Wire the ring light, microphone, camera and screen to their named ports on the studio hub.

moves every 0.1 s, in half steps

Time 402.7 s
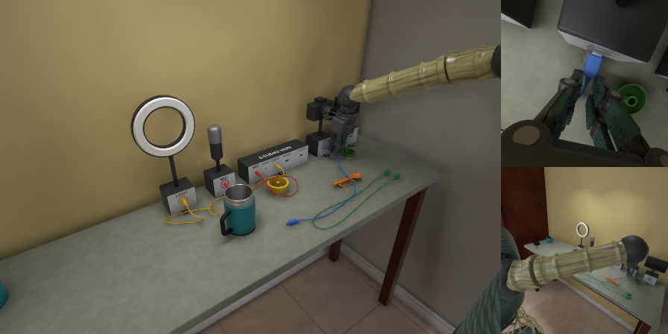C531 R585646525491599512582500558016e660541434

R498502500
R501502492
hold
hold
hold
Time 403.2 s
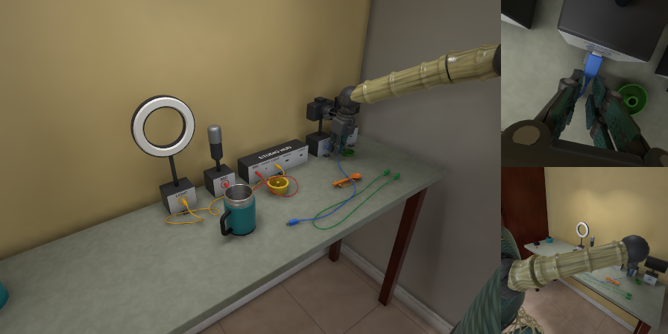C531 R585646525490599513582500557016e661540434

hold
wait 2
R499500494
R496500497
R496500499
R494500501
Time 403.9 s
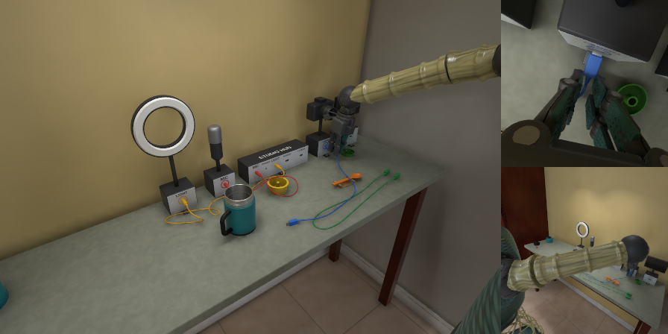C531 R585646525491599513582500557016e661540434

R495502503500498500500
R495502503
R493504505
R493502507
R492502509
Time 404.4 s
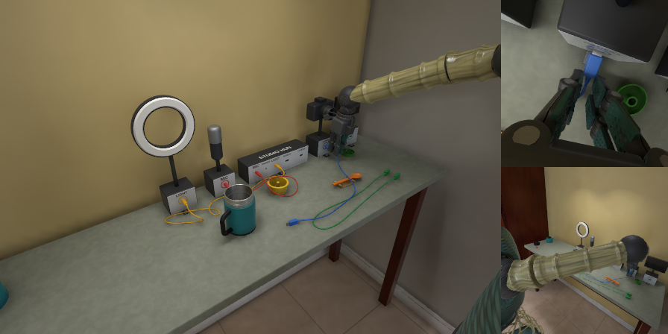C531 R585646525491599512582500558016e660540434

hold
hold
R493502503
R496502499
R498502498
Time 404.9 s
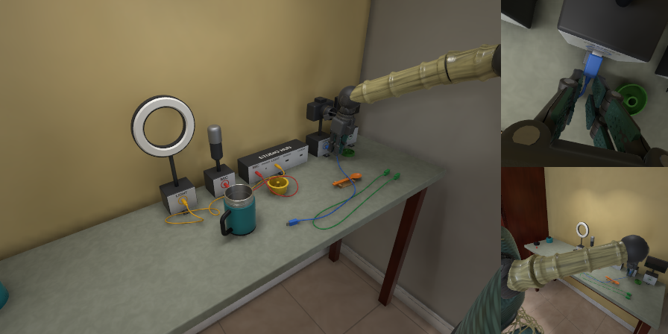C531 R585646525491599513582500558016e661540434

hold
R496500497
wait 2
R496498501495498505500
R497496504490498508500
R497496506493498507500
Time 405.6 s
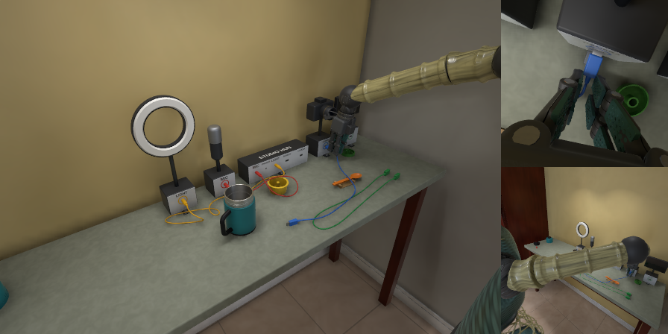C531 R585646525489599510581503558016e662542434

R495498505
R493498505505500497500
R493498505510500492500e490490500
R493498505510500490500
R495498505510500490500
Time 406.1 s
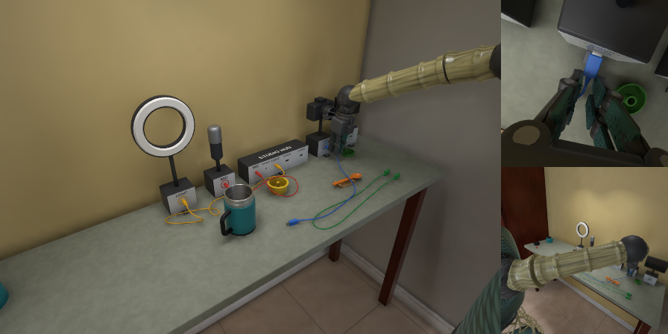C531 R585646525493599512581499558016e659540434

hold
R495498507
R494498509501500504500
R494498511496500509500
R492498513
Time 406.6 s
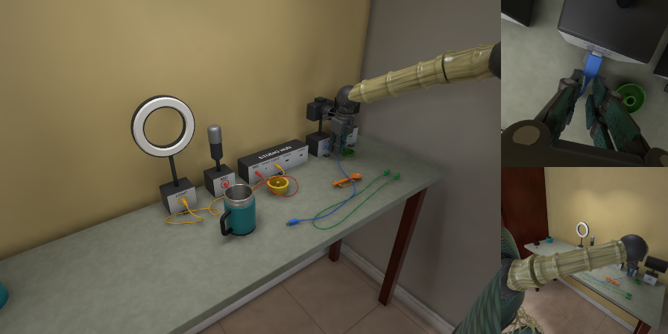C531 R585646525493599511581499559016e659540434

R489498514
R487498518
R484500521
R486500520
R487500518505500505500
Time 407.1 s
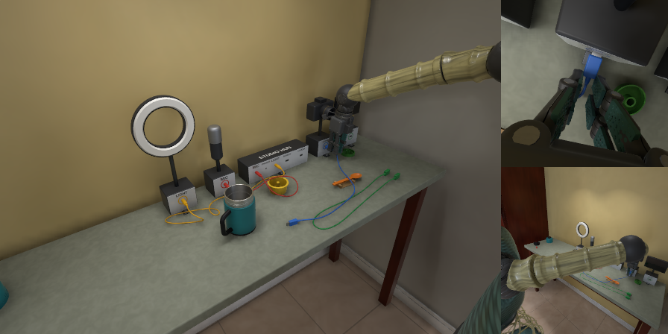C531 R585645526493599510581500558016e658541435

hold
R485498518
hold
hold
R486496520507500505500
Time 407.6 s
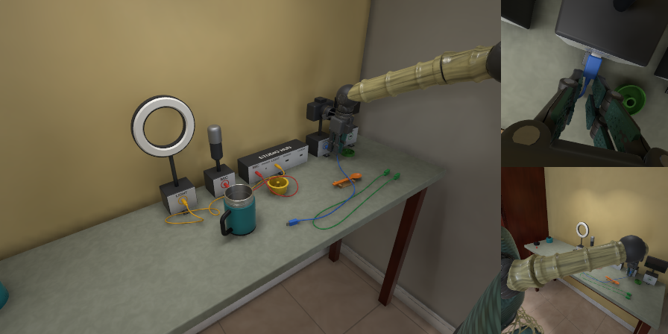C531 R585646526493599510581500558016e658541435

R484496520
R484496520
R484494520
R484496521
hold
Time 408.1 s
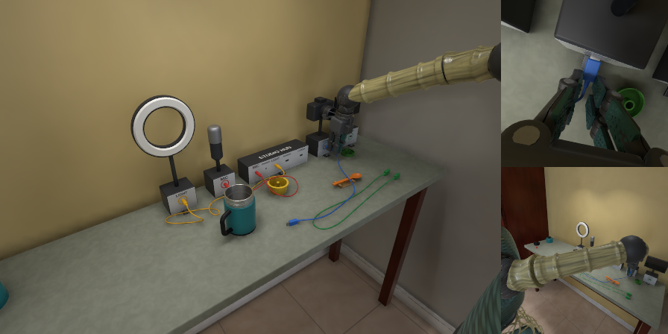C531 R584646527491599513581500558016e659541435

R484494520
hold
hold
R493494507
R498494500498500500511
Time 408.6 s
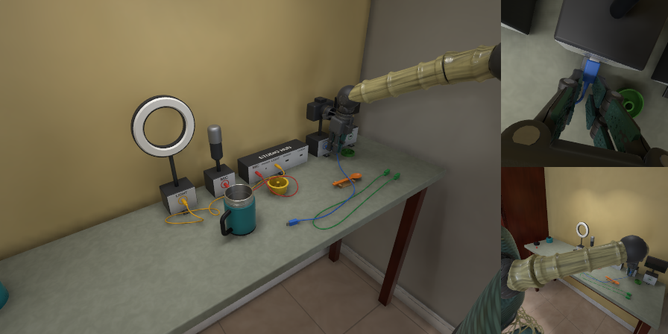C531 R584646527490599514581500558016e659541434

R498496498
R496496497
hold
R500496498
R500498500502500500500
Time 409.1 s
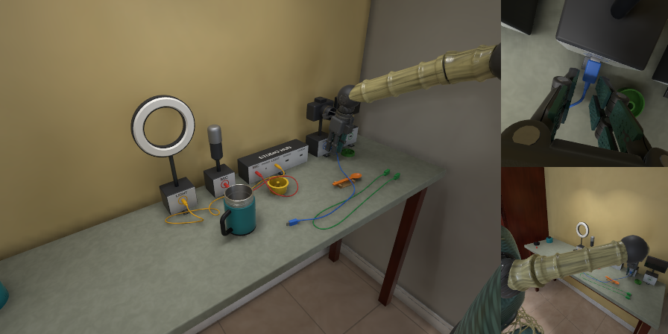C531 R584645527490599513581501558027e660540434

R498502502508502503500
R498504502515504507500
R498506502517504509500e530498491
R496504501514504511500
R496504501511502508500
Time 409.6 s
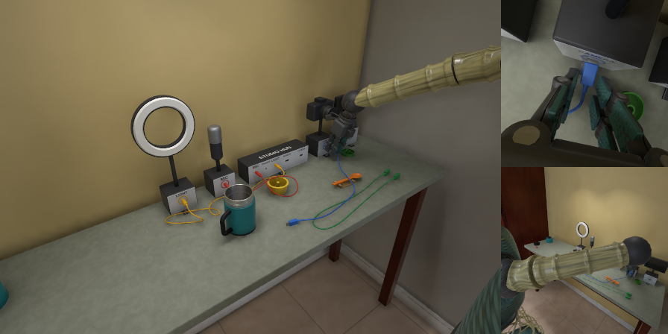C531 R584647528483595526583500555027e665540433

hold
R498500498502500500500
hold
R500498498500500500473
R500498500
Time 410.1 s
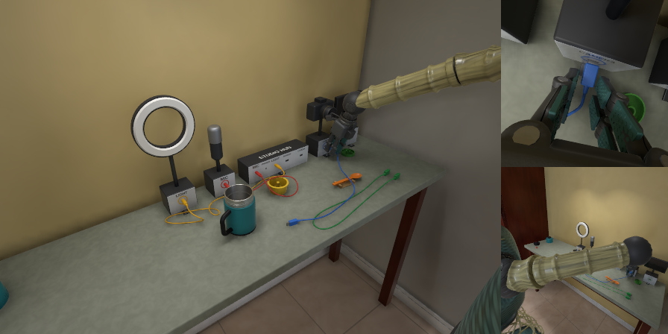C531 R583647528482595527583500556026e666539432

hold
hold
R498498502
R495498505
R492498511
R489498514
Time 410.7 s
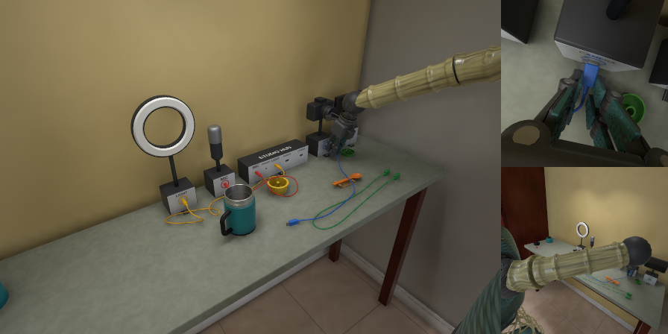C531 R583647528483595526583500556016e665540433

R489498518
R486500522
R484500521
hold
hold
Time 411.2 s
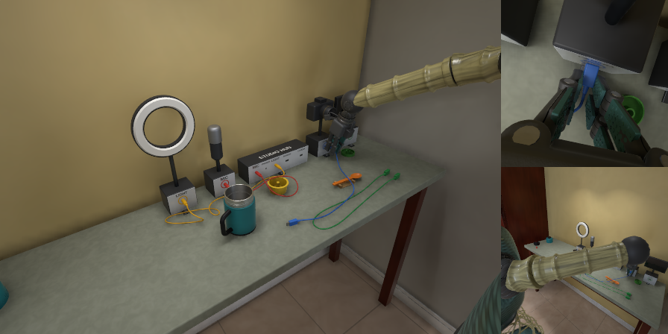C531 R583647529483595525583500556015e663540433

R486498522502500500500
R484498523498500498500
R483498525
hold
hold
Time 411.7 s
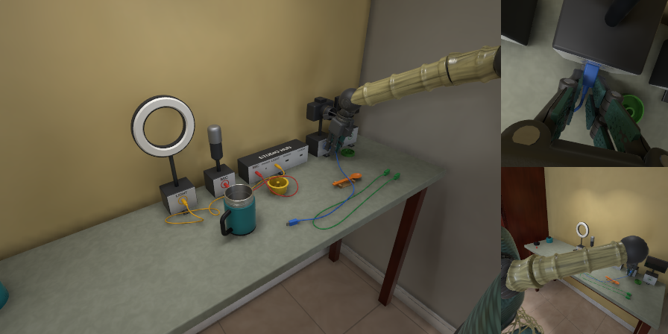C531 R583646529486597522583500555015e661541434

R491502515
R495502505
R502500502506500503500
R502500498
hold
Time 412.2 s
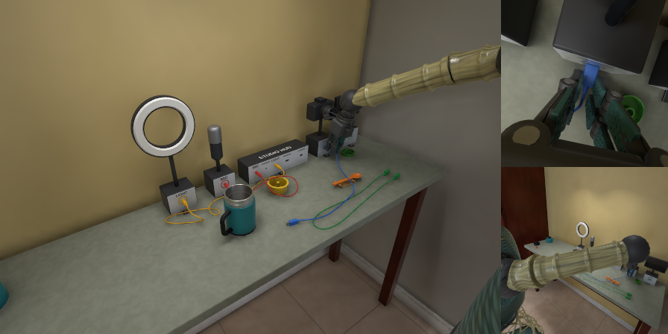C531 R583647529485596524583500555015e663539433

R500500498
hold
R502498498
R502498498500500500516
hold
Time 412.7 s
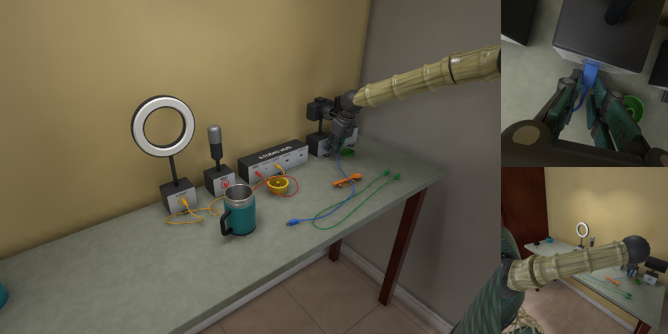C531 R583647529484596524583500555018e663539433

hold
R498498498
R494498497
R499490492
R507478483500498500540e524490490
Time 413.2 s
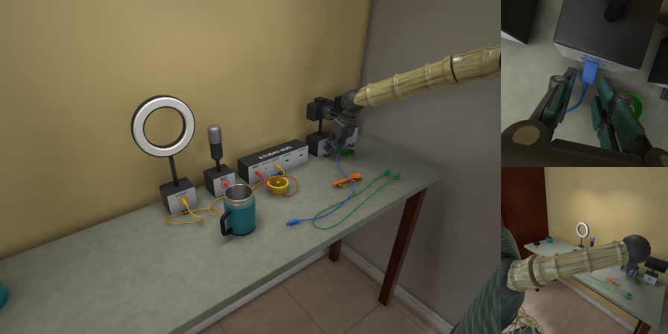C531 R583646528484596524583500555032e664539433

R514462466500496500540e540480483
R511454451498494500540e543470477
R491458437496484497532e532472479
R469472423495474495500e519480485
R453484412495468493500e508484491
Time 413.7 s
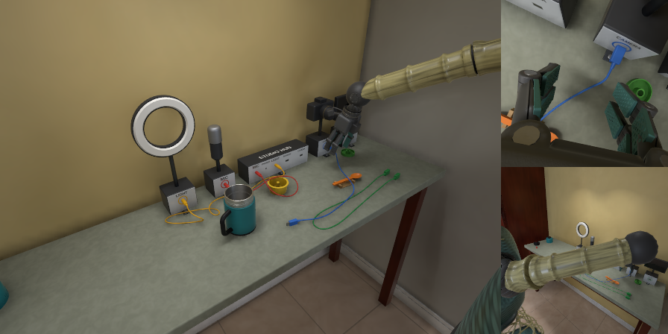C531 R582637514483596521576499565075e673532428

R444490404493462493500
R443492398493460493500
R441496398493460493500e488488500
R441498398493460493500e484490501
R441500398493458493500e473488503
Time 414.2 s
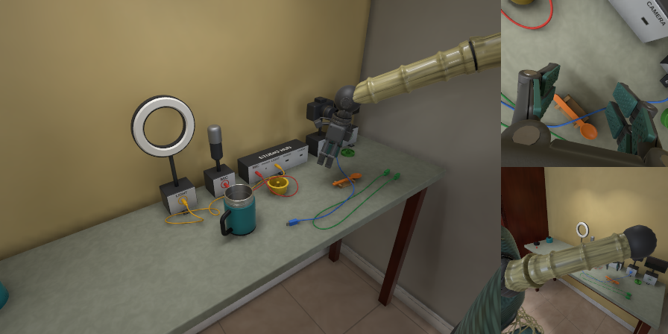C531 R566635485484598509545499589075e671528427

R441502398496458491500e467486504
R441500398496460491500e462486505
R441500398496460491500e456486506
R441504400497460491500e450484505
R441506400497460491500e444486506
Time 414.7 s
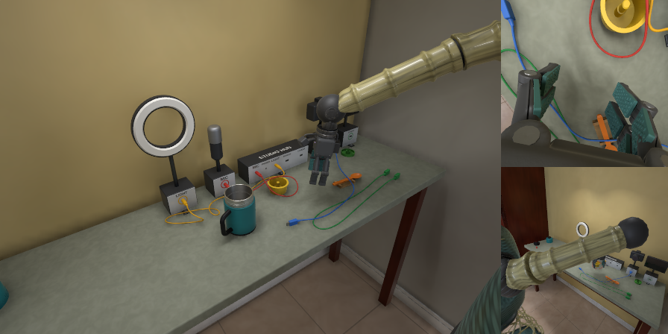C531 R550636458490600502509499600075e660523428

R443508400497460491500e438486505
R443510400499460492500e432486504
R445512403499460492500e428488503
R449514411499464492500e428490503
R457516423501470494500e435494502
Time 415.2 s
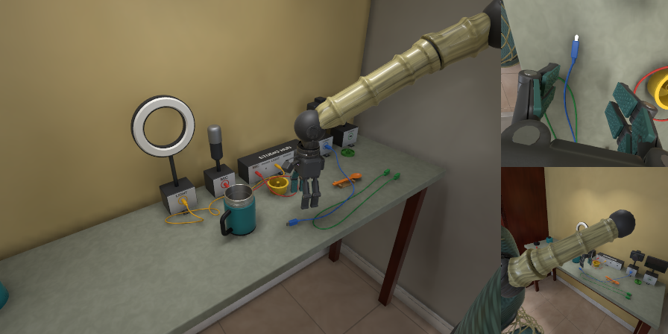C531 R536639433498600500473499596075e641519429

R470516444501478496500e451498501
R482512466501486496500e469500501
R490504486
R497500495498498500500
hold
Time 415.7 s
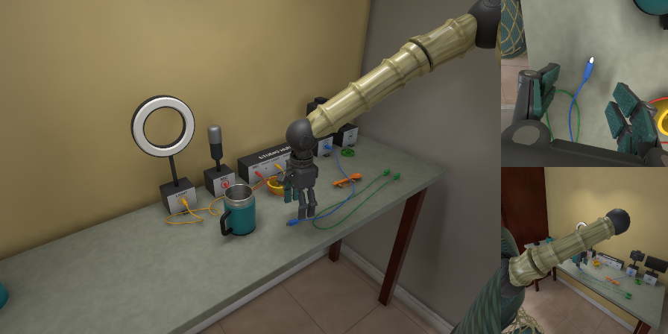C531 R532641426501600500464500593075e633519429

hold
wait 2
R500500500
R500502500
hold
R500500500
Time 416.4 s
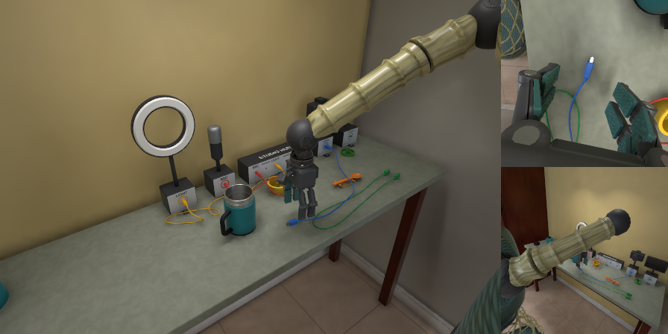C531 R532641427501600500464500593075e633519429

hold
hold
Re489482492
Re470454476
Re454434463
Re447430456
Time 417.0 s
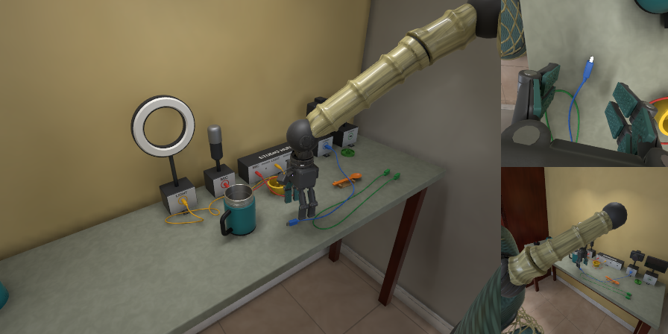C531 R532641427500600500464500593075e628511425

Re445434453
R500500500e443440453
Re442444453
Re442450451
Re444454451
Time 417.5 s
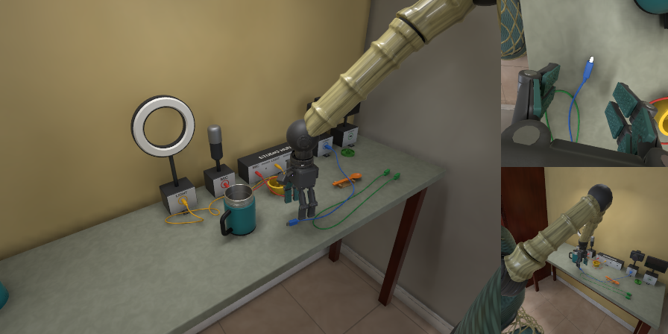C531 R532641427500600500465500594075e613495412

R500500498e443460453
Re443464453
Re445470453
Re447474454
Re449478456
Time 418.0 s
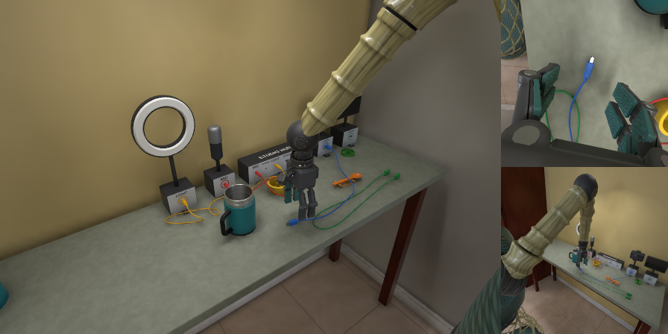C531 R532641426500600500465500594075e598486399

Re451480457
Re453484459
Re461488467
R498500500
hold
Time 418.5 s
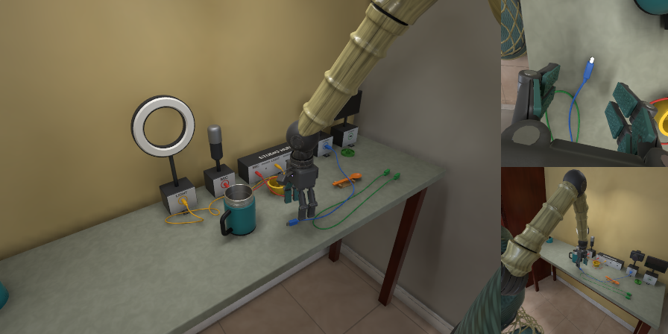C531 R532641426500600500465500594075e588483391

hold
hold
hold
R496502497501500494460
R492504499503498484460
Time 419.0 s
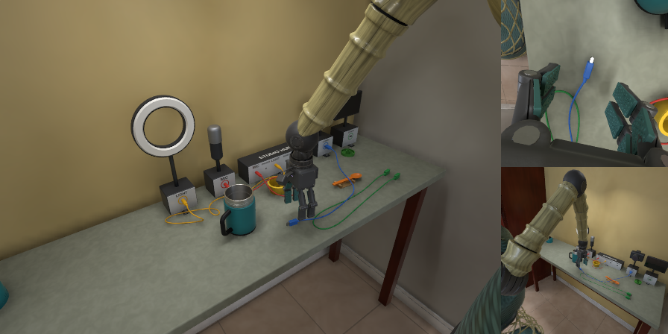C531 R532641427501600500465500594075e586483390

R484510497505498472460
R481514494506496465467
R481516494505496462500
R486516497504496468500
R498522502504498480500
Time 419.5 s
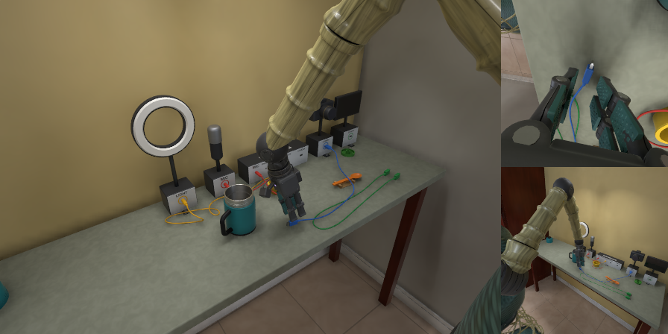C531 R528645426530595504463508592029e563490380

R506526503504500491500
R510526502
R508522499
R504512499
R502504498500498500471
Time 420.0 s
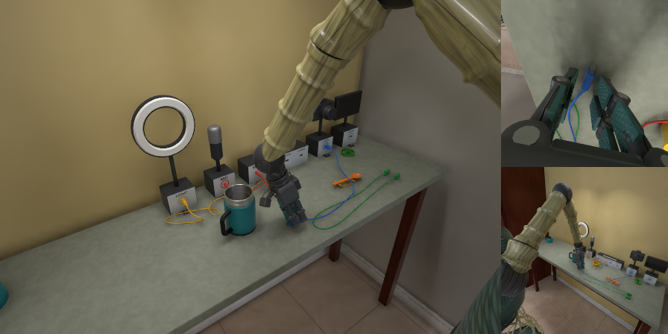C531 R530650426535594506463508593029e557494380

R500500500
hold
hold
hold
hold
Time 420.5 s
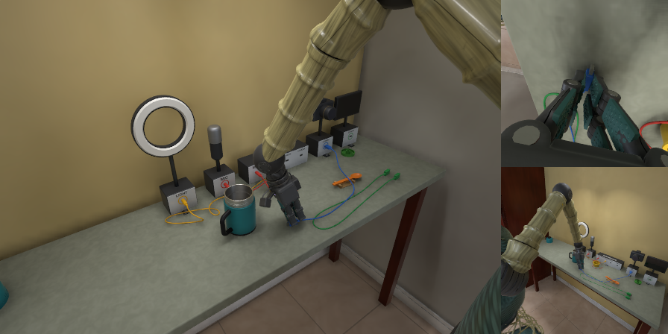C531 R530650426535594506462508592010e557494380

R502498500497500508500
R504494501493500515500
R505490505489500528500
R507486507484500542500e619474570
R511486508479500547500e635480575
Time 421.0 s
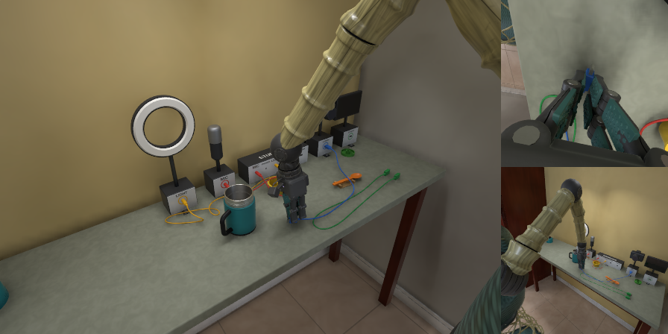C531 R531648427511599497460507592010e574490390

R513486506479500549500e644492579
R513488508481500549500e650506582
R513490508484500546500e650520578
R513490506486500544500e653536575
R513492504490498545500e653544566
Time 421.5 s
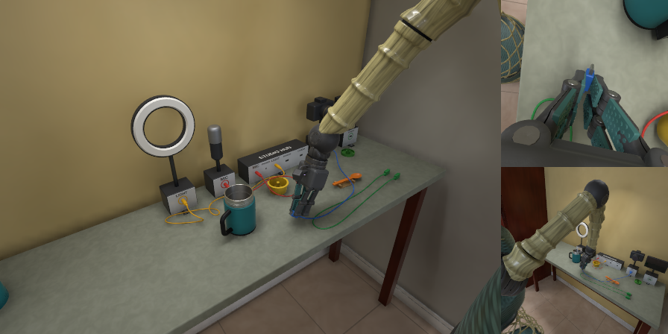C531 R534646429474595483458504591010e612493409

R516494503496498544500e650554560
R516498499498496542500e650566556
R514498499501496541500e648578549
R514498499505496538500e641586540
R515500497508494536500e638596533
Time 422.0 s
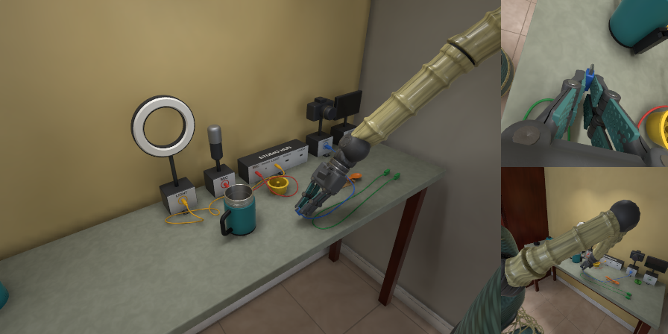C531 R538645429439577482456486589010e650510423

R513500496508494536500
R513502496508494534500
R513504498510492534500
R511506496512490535500
R511506494514490533500
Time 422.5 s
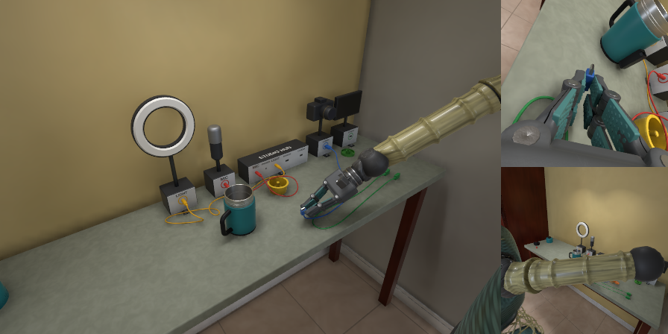C531 R541646428419556483457463583010e683542427

R509506494521492528500
R506506491526494525500
R502506488525496519500
R501506492520500512530
R501504494513500506500
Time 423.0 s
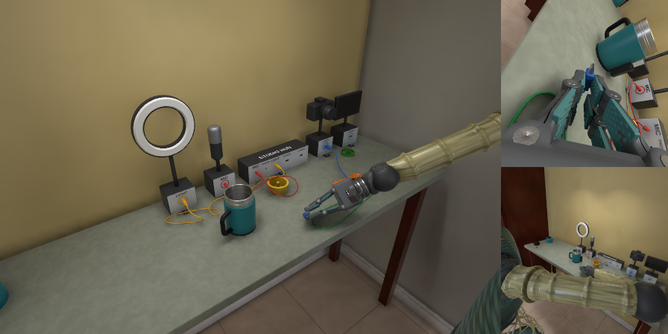C531 R543648426411545490462441571018e699565423

hold
hold
hold
R502494500
R508484499500500500535
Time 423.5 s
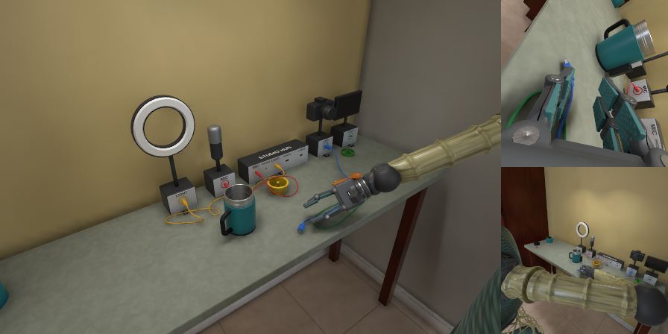C531 R543647426411544490463440570039e701567423

R511476498498500498500
R511474498499500492500
R502480498499498486500
R492490497498496477500
R488496498497496471500
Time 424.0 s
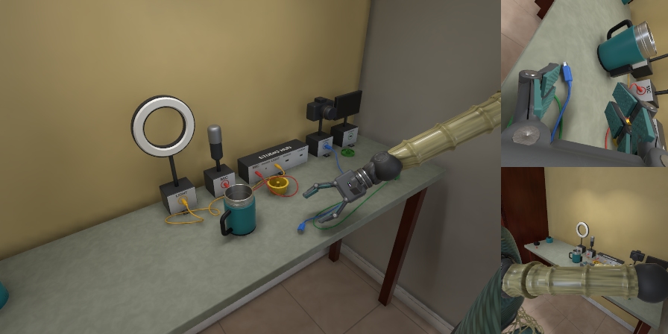C531 R544642426417554488454446571075e695549423

R486496497498496467500
R487496496500494465500e380360500
R485496495503492464500e372368491
R485498495505490462500e363374481
R484498497507490461500e359384472
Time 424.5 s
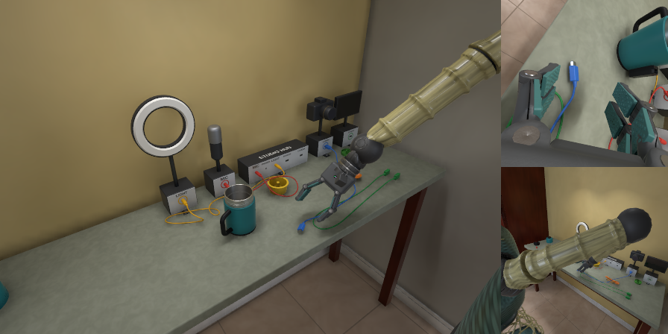C531 R541642425439577484435462566075e665515422

R485496495509490461500e356394464
R485496495511488459500e355406457
R485496495514484456500e354418451
R483496495517480452500e353432447
R481494494519478453500e355446445
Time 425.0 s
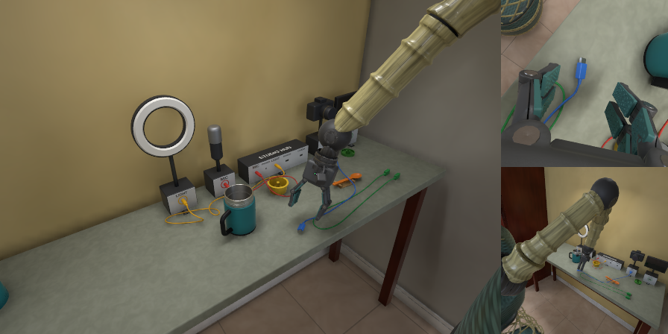C531 R537641424476596489416485552075e628492411

R483494495520478459500e364454441
R487496496520482467500e379464439
R491498496514486476500
R492498499509490483500
hold
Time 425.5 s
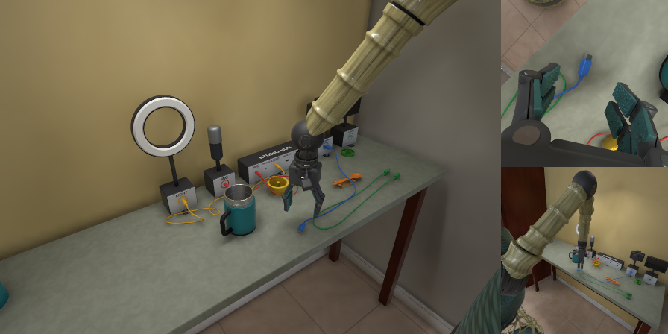C531 R535639424499600500408499539075e601484399

hold
hold
R498512500496504491460
R496526501491506480460
R493532503489506474460
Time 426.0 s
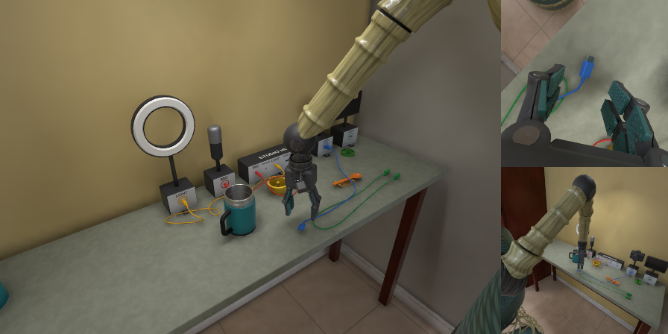C531 R534643424510599496410510541052e596487400

R495530503488506475467
R502530500492504486500
R507532497499502496500
R507530495
R503524496
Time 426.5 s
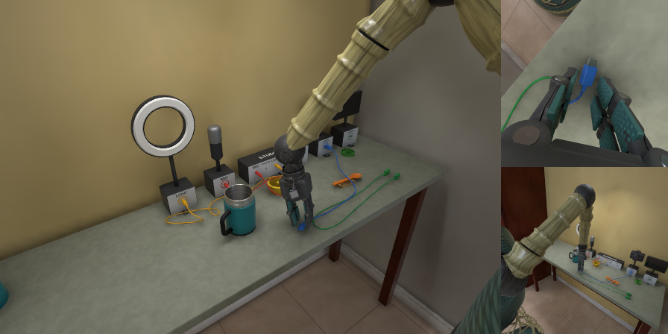C531 R535651424518598491412521543030e588495404

R502516498
R502508500
hold
R500502498500500500493
hold
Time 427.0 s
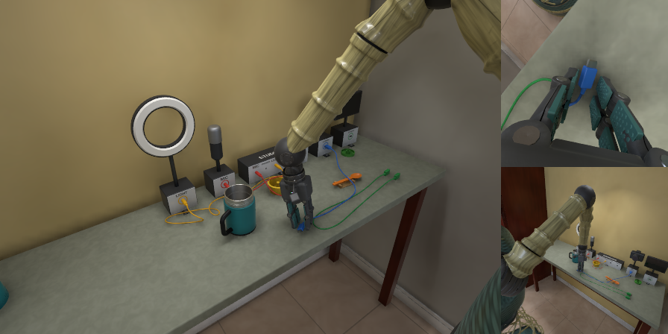C531 R535653424518598491412520543028e587496404

R500504498
R500502500
hold
hold
R500502500500500500477
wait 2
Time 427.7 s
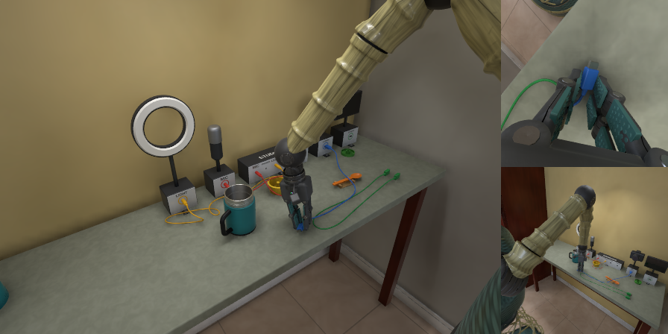C531 R535653424518598491412520543019e587497405

hold
hold
hold
R500488500
R502474500
R503460505502506500500
